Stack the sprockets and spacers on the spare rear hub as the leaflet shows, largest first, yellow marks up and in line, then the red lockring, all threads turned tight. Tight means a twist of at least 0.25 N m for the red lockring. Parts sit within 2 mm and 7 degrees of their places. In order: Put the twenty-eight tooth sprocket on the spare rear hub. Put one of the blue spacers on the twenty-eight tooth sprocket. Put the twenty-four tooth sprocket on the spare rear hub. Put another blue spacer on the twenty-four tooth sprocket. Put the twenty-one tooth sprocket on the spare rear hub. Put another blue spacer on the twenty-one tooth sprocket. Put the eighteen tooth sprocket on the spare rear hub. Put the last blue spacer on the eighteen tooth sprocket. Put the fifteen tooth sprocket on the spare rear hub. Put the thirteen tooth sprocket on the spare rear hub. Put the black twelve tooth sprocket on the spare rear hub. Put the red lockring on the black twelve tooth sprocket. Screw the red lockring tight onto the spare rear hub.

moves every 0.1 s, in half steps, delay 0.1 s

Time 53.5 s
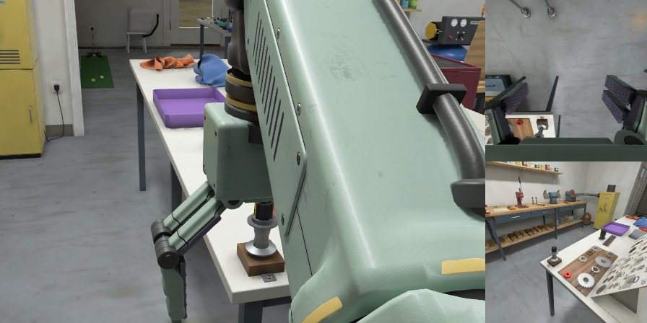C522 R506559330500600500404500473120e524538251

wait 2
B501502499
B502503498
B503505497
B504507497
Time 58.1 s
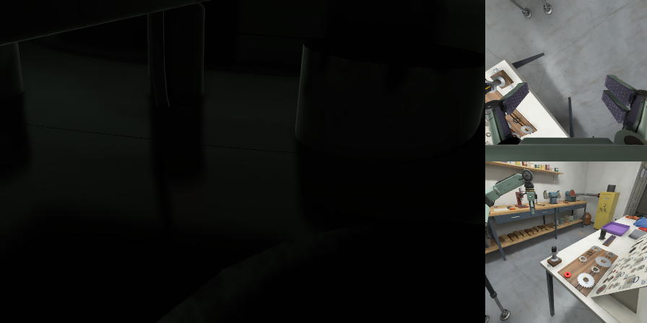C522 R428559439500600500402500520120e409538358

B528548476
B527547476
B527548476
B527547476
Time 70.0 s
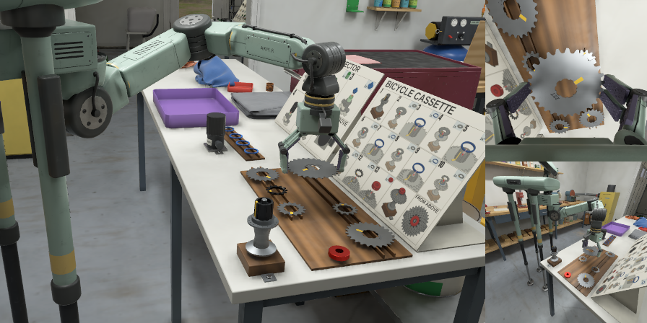C522 R543602499500600500400500497115e473542557

R452452412498518501500e520484474
R452460412498518501500e521478469
R450466406498520501500e524478463
R450476403500520500500e528482459
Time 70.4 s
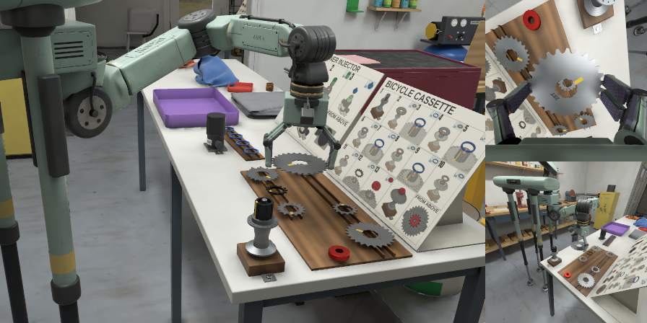C522 R533593480500600500401500510115e477539552

R449484402500518500500e531482454
R447494403498518501500e538492449
R451500407498518501500e547520451
R455508418498518501500e546528455
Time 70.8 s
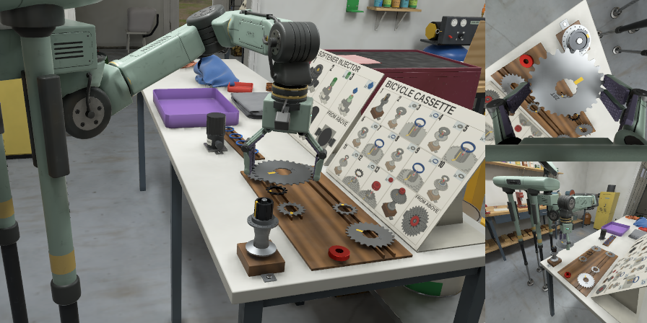C522 R522590459500600501403500524115e484535542

R463514434498516501500
R476518457500510500500
R489520478500506500500
R496518493
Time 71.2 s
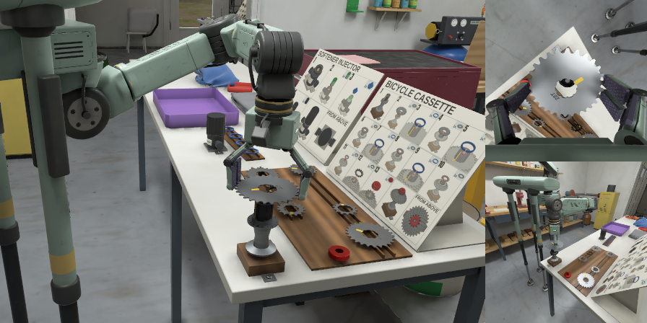C522 R516593447500600501406500533115e492539534

R500510497
R500504500
R500502500
R500502500
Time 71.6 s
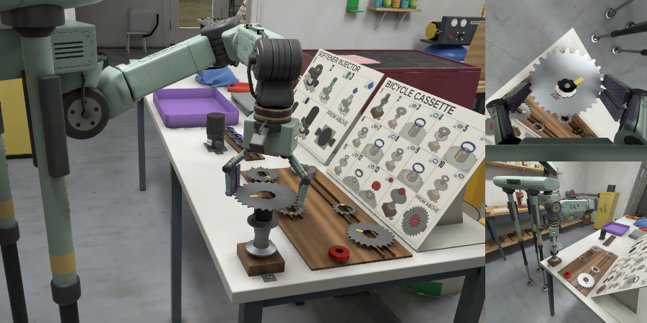C522 R516596446500600500406500534115e493540533

hold
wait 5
R497506500
R496512501
R496512501
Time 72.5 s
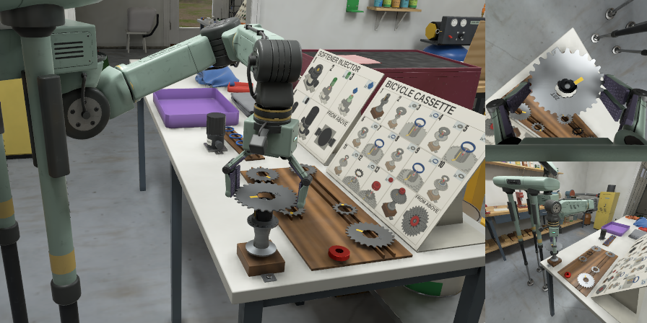C522 R516596446500600500406500534115e493541533

R498508501
R498504501
R498504501
R500504500
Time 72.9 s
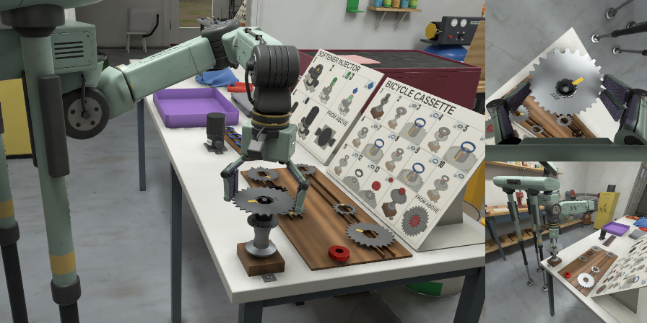C522 R515598446500600500406500534115e493542534

R502504499
hold
R503502500
R502500499
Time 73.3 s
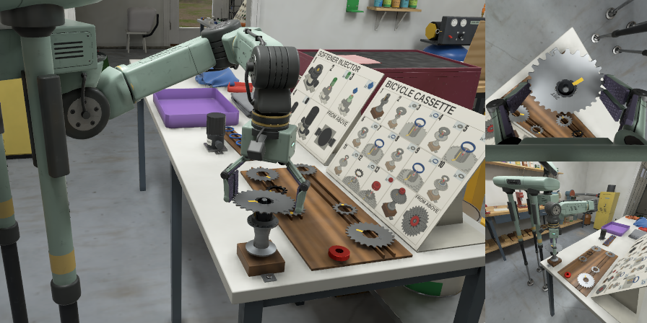C522 R515599446500600500406500534115e493542534

R500500500
R499500498
hold
R499500498
R500500500
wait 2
R500500500510500496500
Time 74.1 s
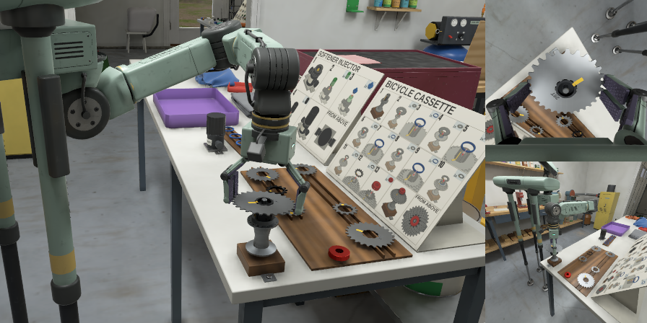C522 R515599446500600500406500534115e493542534

R501500502520500496500
R500502500517500496500
R500504500
R500510500
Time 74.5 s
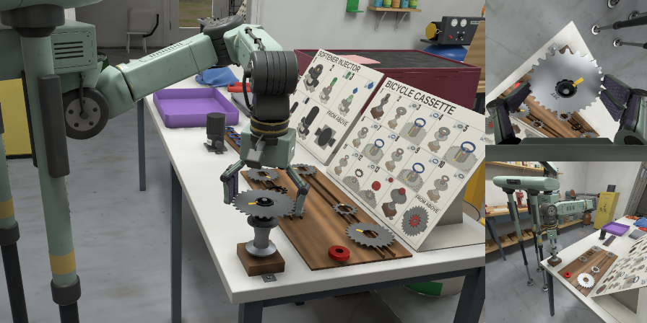C522 R515599446502599510406498534115e495539529

R500514500
R500518500
R500518500
R500518500
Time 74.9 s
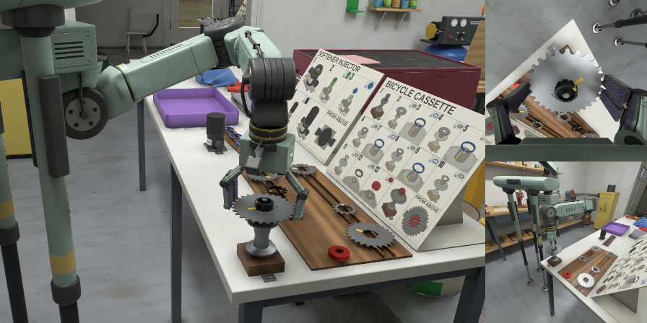C522 R515602446502599510406499534115e495540529

R500516500
R500512500
R500508500500500500510
hold
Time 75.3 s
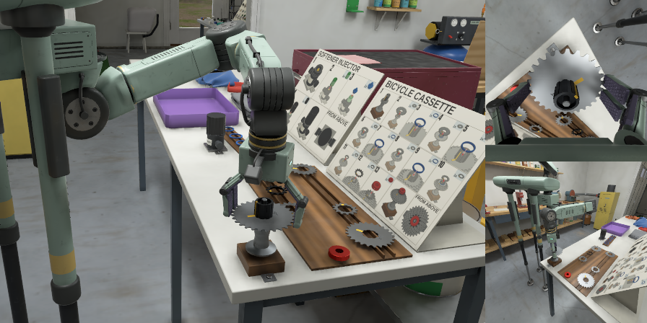C522 R515606446502599510406499534115e496542529

hold
hold
hold
hold
R500488500e496488498
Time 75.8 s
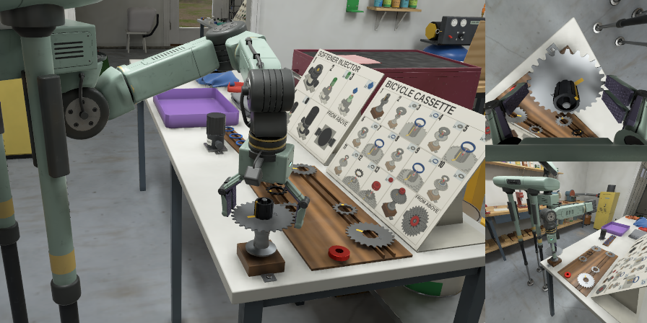C522 R515606446502599510406499534120e496542529

R500472500
R500452503
R499436508500502500460
R501432523501508502460
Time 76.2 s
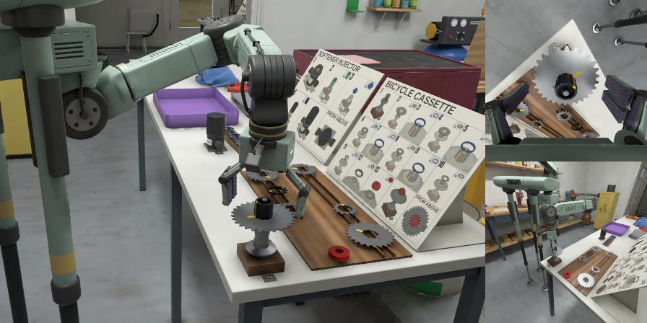C522 R515599447502599510406499534120e495539529

R502438538498518501460
R500454558498528501460
R499470572498534501460e463506564
R499488578498538501460
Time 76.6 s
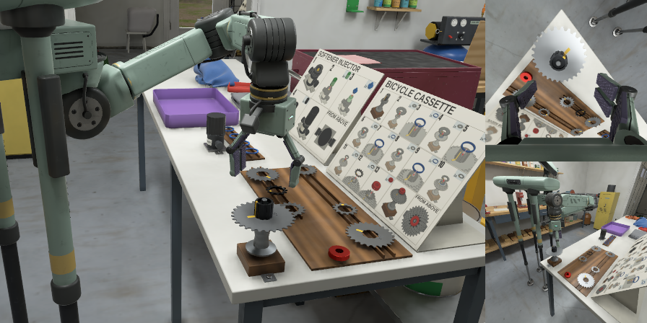C522 R515588454503600509411499545099e490536535

R500498579500538500465
R499504581501536502500
R499504581501536502500e455532564
R500506582500538503500e440512563
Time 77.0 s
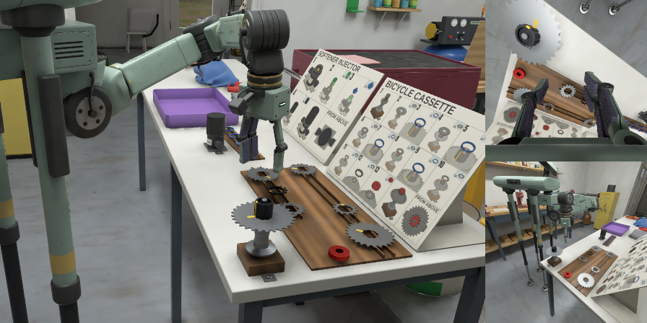C522 R515586473505600507429499570058e481542550

R500510582500538503500e435508559
R500512579500538503500e437514555
R500516579498538501500e433508548
R499516581500538500500e433514545
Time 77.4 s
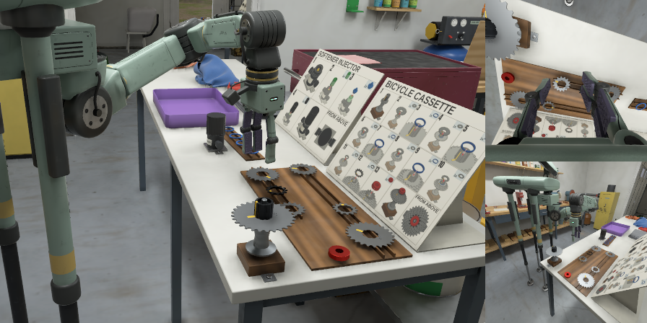C522 R515588490505600504451499587055e468545563

R497518579501538502500e435514541
R499518578500538503500e435510535
R500518579500538503500e440514531
R500518579501538502500e448532529
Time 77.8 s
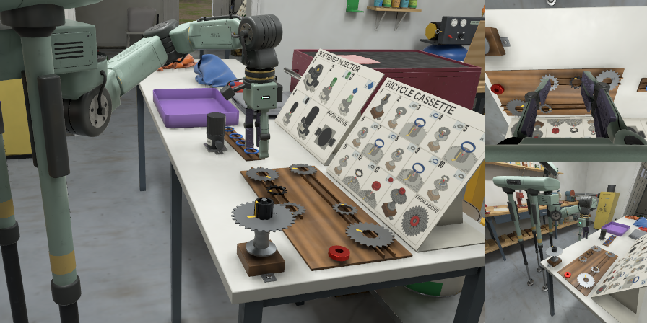C522 R514592507505600502477500597055e454548571

R500518579501538502500e444520525
R500518579501538502500e442504519
R499516581501538502500e448508516
R499518581501540502500e456526517
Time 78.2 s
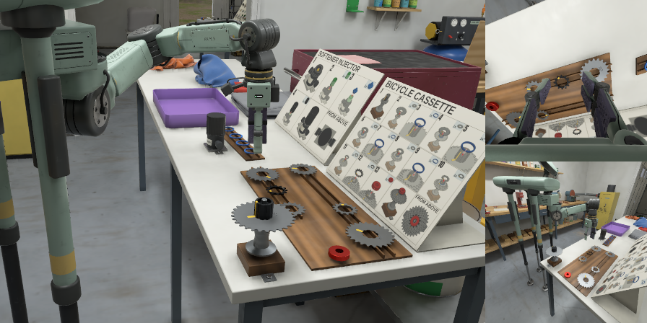C522 R514596522505600501501499600055e442552577

R499520581500540503500e462532514
R497520579500538503500e465530512
R500518579501538502500e464508507
R500518577503538500500e466490503
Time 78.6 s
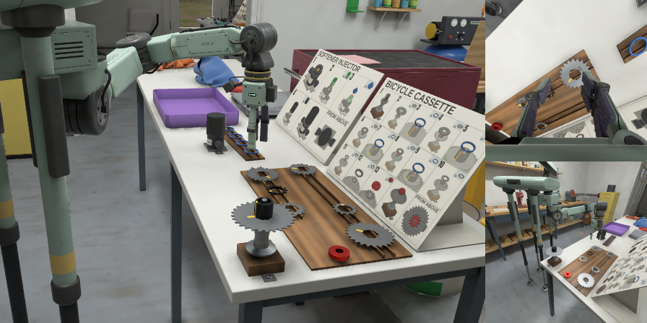C522 R514600541503600498533501595055e433558580

R499518578503538500500e469498504
R497516579501538502500e477512504
R499518581501538502500e483520504
R500518579501538502500e487518503
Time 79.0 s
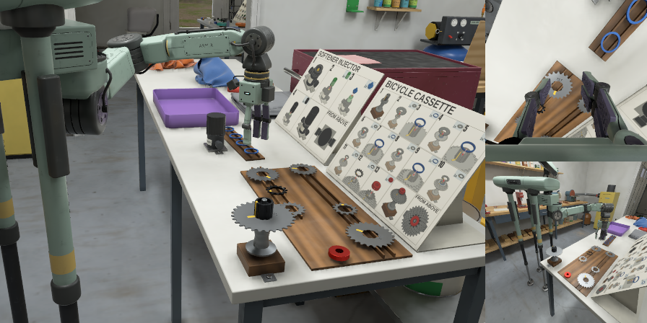C522 R514604558502600498558500582055e427559580

R500518579501538502500e487518503
R500520579503538500500e491514502
R499524578503538500500e491516502
R498530571503536500500e498516501
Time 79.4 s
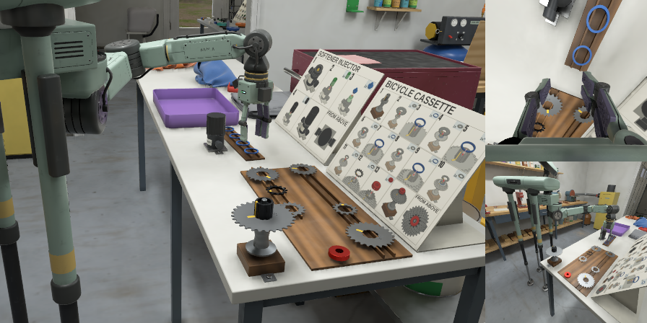C522 R513608574500600499578500563055e424562581

R500536561503530500500e498516501
R502536538503520500500
R500528516502512499500
R500520503
